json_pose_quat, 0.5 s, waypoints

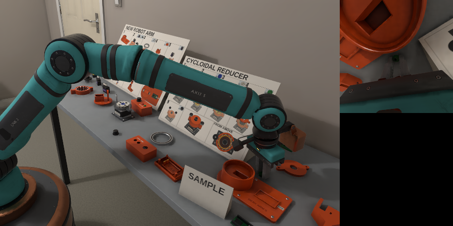R 367 -935 14, 15 -15 -98, 69 73 0, 17. Camera -304 -900 508, 81 36 -45, 43 -90 5
{"arm": {"position": [0.367, -0.935, 0.014], "rotation": [0.098, 0.367, 0.924, -0.041], "gripper": 0.017}}

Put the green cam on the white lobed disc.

{"arm": {"position": [0.367, -0.935, 0.074], "rotation": [0.096, 0.367, 0.924, -0.037], "gripper": 0.000}}
